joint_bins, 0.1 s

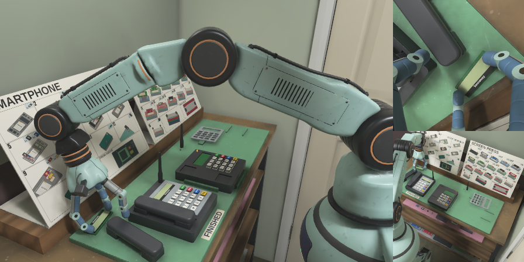R joints -16 54 59 2 79 10, 530 171 43, -34 -3 -94, 94 8 -34, 79, tips 0 -52 147, 39 22 148, -40 22 148. Torso joints 282. Base. Camera 151 642 526, 29 -86 -41, -95 -32 2

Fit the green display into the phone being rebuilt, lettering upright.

128 125 129 128 130 128 115 128 128 128 128 128 128 128 128 128 128 128 128 128
